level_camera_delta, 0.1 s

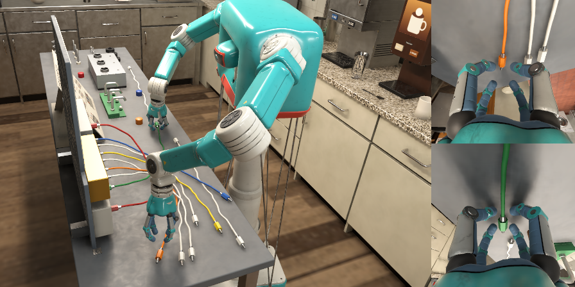R -204 866 1536, -5 97 22, -86 -16 48, 35, tips 0 -23 122, 24 0 122, 0 25 123, -25 0 123. L -102 809 811, 0 97 -24, 74 17 66, 37, tips 0 25 123, 25 0 123, 0 -25 123, -25 0 123. Base. Camera 881, 3 52 85, 100 -6 0

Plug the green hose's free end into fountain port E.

R499505501500500500492t500503501i497500501m500495500r505500500 L499500500500500500501t500500501i500500500m500500501r499500500 B500500500
